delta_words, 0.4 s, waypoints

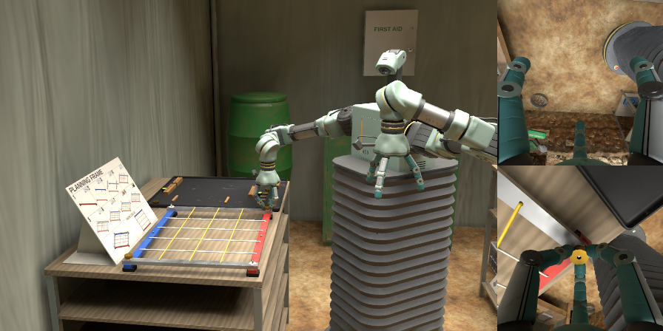R 65 684 1961, 0 100 0, 99 0 11, 20, tips 0 -19 146, 16 8 146, -15 8 145. L 373 416 1327, 0 100 0, -43 0 90, 142, tips 0 82 147, 71 -41 147, -71 -41 147. Base. Camera 743, 0 26 97, 100 2 0

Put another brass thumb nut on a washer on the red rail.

R left 1 down 1 near 2 cw 65 close 14t500521489i477486485m521483485 L right 0 tipaway 0 B500500500
